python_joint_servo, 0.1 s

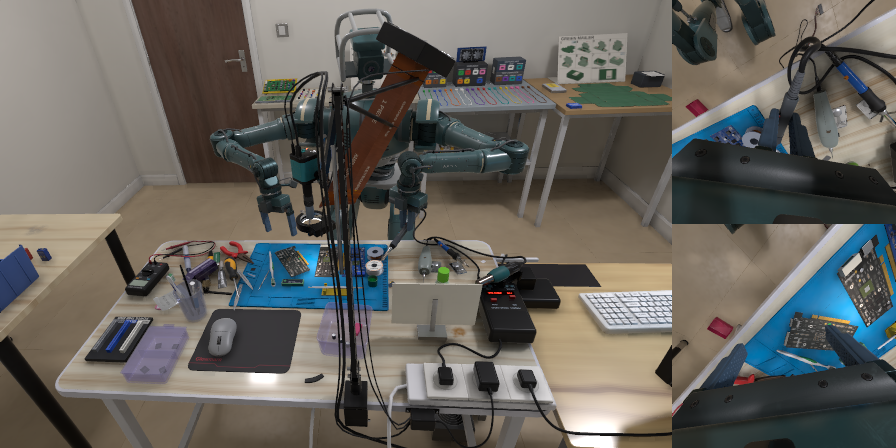R joints 79 63 -83 120 81 -78 79, 419 -226 69, 15 15 -98, 36 91 20, 110. L joints 85 52 -86 127 88 -92 43, 358 180 90, 1 0 -100, 52 86 0, 16. Torso joints 269. Base. Camera 1395 255 771, -81 -24 -54, -25 97 -6
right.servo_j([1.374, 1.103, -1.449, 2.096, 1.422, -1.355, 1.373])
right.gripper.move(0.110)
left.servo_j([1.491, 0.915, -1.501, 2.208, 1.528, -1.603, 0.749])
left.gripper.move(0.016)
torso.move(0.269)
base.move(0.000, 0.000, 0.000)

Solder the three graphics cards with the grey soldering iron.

left.servo_j([1.506, 0.934, -1.486, 2.233, 1.552, -1.618, 0.755])
left.gripper.move(0.000)
